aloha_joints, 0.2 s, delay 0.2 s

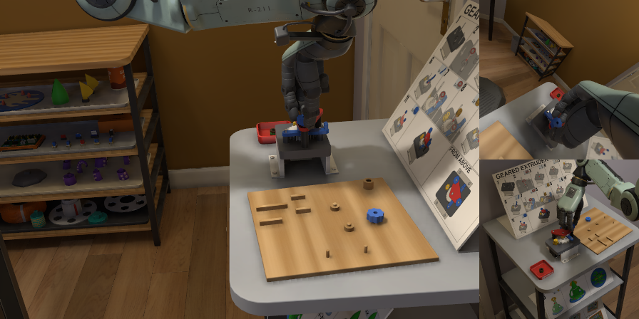R joints 28 21 72 35 -109 -111, 521 -120 125, 0 1 -100, 0 100 1, 20, tips 19 35 149, 31 74 151, 8 74 150, -13 48 79. Torso joints 825. Camera 193 -927 483, 22 86 -45, 96 -28 -7
[0.488, 0.361, 1.265, 0.603, -1.905, -1.935, 0.17, 0.019, 0.035, 0.149, 0.031, 0.074, 0.151, 0.008, 0.074, 0.150, -0.013, 0.048, 0.079, 0.825]

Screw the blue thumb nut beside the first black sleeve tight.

[0.541, 0.167, 1.541, 0.643, -1.627, -1.420, 0.00, 0.024, 0.075, 0.133, 0.028, 0.055, 0.143, 0.007, 0.057, 0.141, -0.013, 0.048, 0.074, 0.825]
